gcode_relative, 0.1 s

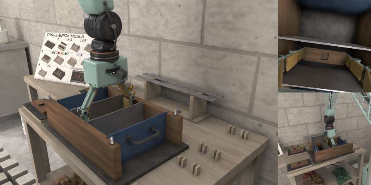R 637 -14 40, 0 1 -100, -100 10 0, 151. Base. Camera 164 -610 448, 68 65 -35, 69 -73 -2

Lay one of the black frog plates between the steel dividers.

G91 G1 X0.0 Y0.0 Z0.0 A0.0 B0.0 C0.0 S164.3
